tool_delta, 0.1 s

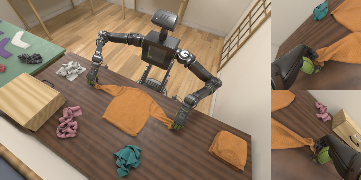R -311 865 650, 0 100 1, -48 1 -88, 26, tips 15 26 124, 21 67 125, 4 68 126, -13 68 122, -28 70 109. L 331 862 299, 0 100 -1, 49 0 87, 30, tips 15 -24 124, 21 -69 126, 4 -69 126, -12 -70 122, -27 -72 110. Base. Camera 886, 4 83 56, 100 -5 0

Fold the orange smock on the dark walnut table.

R500500503500500500499t500500501i500500500m500499499r500500500l500500500 L501500503500500500499t501500500i500499500m500500500r500500500l500500500 B500500500
